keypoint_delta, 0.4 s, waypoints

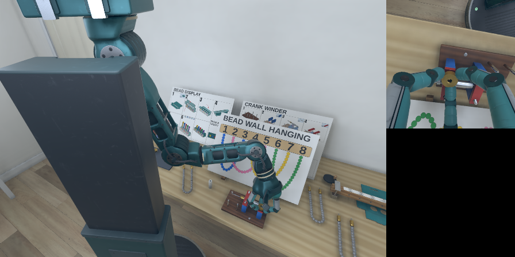R 237 656 444, 0 100 0, -64 0 77, 21, tips 0 -19 152, 15 9 151, -17 10 152. Base. Camera 738, -2 56 83, 100 3 0

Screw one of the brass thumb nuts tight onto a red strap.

R501500499470500506529500494t500506497i495496497m507493496 B500500500
